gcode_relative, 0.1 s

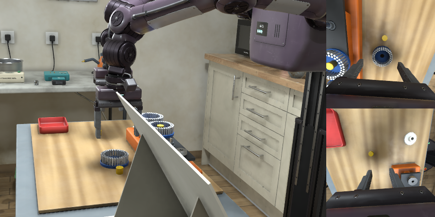R 552 -182 113, 1 0 -100, -100 1 -1, 45. L 582 25 98, 0 0 -100, 100 -1 0, 92. Base. Camera 828 1040 435, -33 -91 -25, -94 33 5

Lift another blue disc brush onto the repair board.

T1 G91 G1 X-12.5 Y16.0 Z5.1 A0.0 B0.2 C0.0 S78.1
T2 G91 G1 X-10.1 Y3.5 Z11.9 A0.0 B-0.1 C-0.2 S51.7
